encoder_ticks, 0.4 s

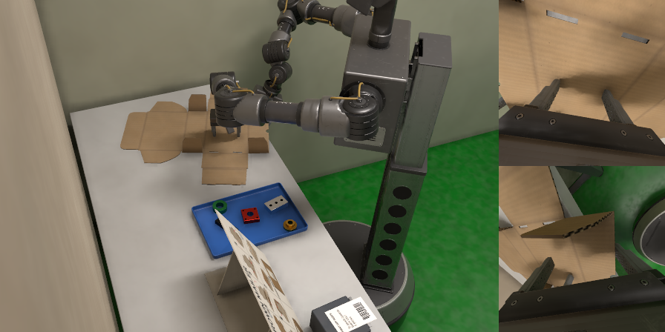R joints 78 38 -106 126 -58 -43 63, 453 -172 26, 39 21 -89, -88 -20 -43, 110. L joints 82 -1 -104 73 -60 -3 87, 539 -59 17, 6 -25 -97, 97 23 0, 79. Torso joints 712. Base. Camera 86 1541 1370, 16 -72 -68, -97 -23 1
2937,2475,839,3484,1390,1560,2765,110,2979,2035,865,2879,1371,2013,3035,79,712,0,0,2048

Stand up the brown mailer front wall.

3012,2450,861,3459,1327,1686,2825,110,2970,2032,859,2866,1378,2017,3022,80,712,0,0,2048
